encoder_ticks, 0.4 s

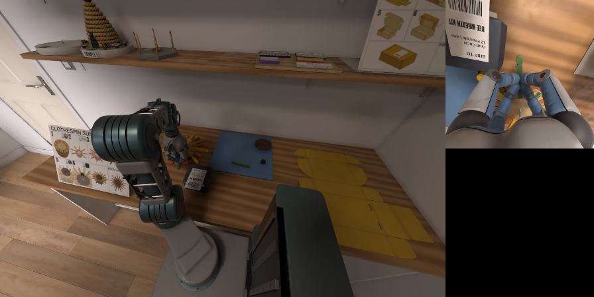R joints 36 37 -5 122 -2 62 -39, 280 -372 112, 1 0 -100, 84 -55 1, 9, tips 0 -14 157, 14 0 157, 0 14 157, -13 0 157. Torso joints 498. Base. Head -78 44. Camera -43 82 674, 15 -70 -69, -98 -21 0
2462,2471,1993,3439,2030,2756,1605,9,0,-14,157,14,0,157,0,14,157,-13,0,157,498,0,0,2048,1160,2548

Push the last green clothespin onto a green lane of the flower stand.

2517,2519,1976,3418,2030,2795,1648,28,0,-23,157,23,0,158,0,24,157,-23,0,157,498,0,0,2048,1161,2548
